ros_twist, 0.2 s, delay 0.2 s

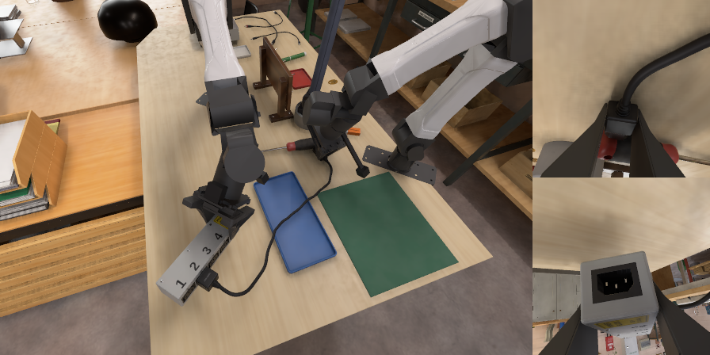R 482 -19 82, 72 -2 -70, 2 100 -2, 50. L 139 96 11, -26 -33 -91, 78 -62 0, 26. Camera 617 153 553, -51 -26 -82, -45 89 -1

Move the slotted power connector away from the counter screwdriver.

right_twist: {linear: {x: -0.028, y: 0.002, z: -0.003}, angular: {x: 0.00, y: 0.00, z: 0.19}}
right_gripper: {position: 0.040}
left_twist: {linear: {x: 0.005, y: 0.030, z: 0.025}, angular: {x: 0.08, y: 0.06, z: 0.08}}
left_gripper: {position: 0.016}
